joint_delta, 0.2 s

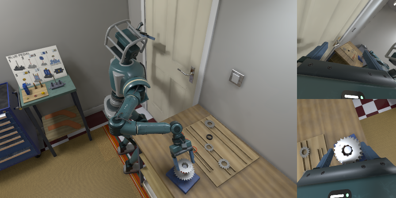R joints 83 127 -86 115 -121 75 73, 192 -694 137, 10 -58 -81, -98 -18 0, 85. L joints 21 49 56 129 -59 89 23, 286 310 409, 60 -80 -7, -71 -57 42, 110. Torso joints 322. Base. Camera -132 -1157 1063, 20 73 -66, 96 -27 -1

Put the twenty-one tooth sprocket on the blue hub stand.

R499500496496498497503494 B500500500
